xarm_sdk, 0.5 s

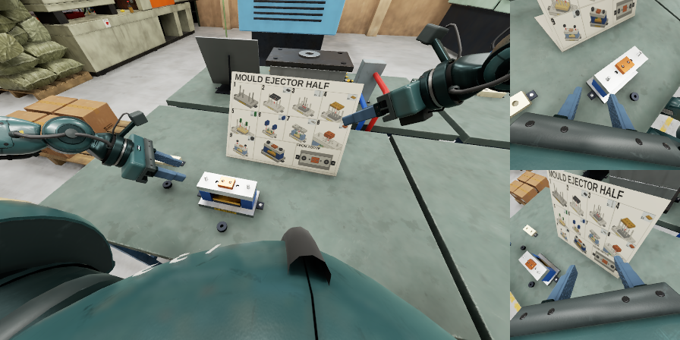R 505 -141 1126, 49 51 -71, 71 -70 -1, 68. L 358 288 992, 41 -52 -75, -78 -62 1, 48. Base. Head 13 48. Camera 106 17 1336, 65 15 -75, 22 -98 0
right.set_servo_cartesian([505.3, -140.8, 1126.4, -179.1, -44.7, 44.8])
right.set_gripper_position(525)
left.set_servo_cartesian([358.3, 287.5, 992.0, 179.1, -41.4, -50.7])
left.set_gripper_position(373)
base.move(0.0, 0.0, 0.0)
head.move(12.7, 48.5)

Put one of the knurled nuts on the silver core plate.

right.set_servo_cartesian([505.4, -140.6, 1126.1, -179.1, -44.7, 44.8])
left.set_servo_cartesian([349.9, 349.7, 970.1, 178.7, -39.1, -29.6])
base.move(0.0, 0.1, 0.0)
